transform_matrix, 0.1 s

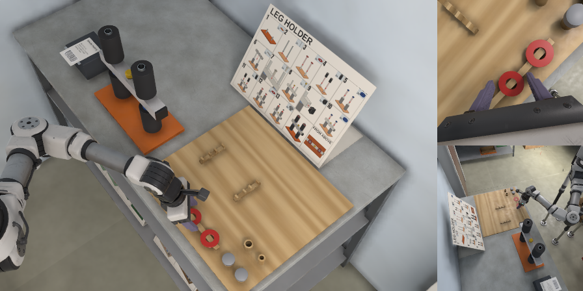R 665 -96 810, 26 -21 -94, -63 -78 0, 66. Camera 324 -583 2039, 37 41 -83, 74 -67 0
matrix: 0.732 -0.629 0.262 0.665 -0.592 -0.778 -0.212 -0.096 0.337 0.000 -0.942 0.810; gripper: 0.066

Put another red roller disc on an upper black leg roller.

matrix: 0.730 -0.629 0.268 0.665 -0.590 -0.778 -0.217 -0.096 0.345 0.000 -0.939 0.811; gripper: 0.041
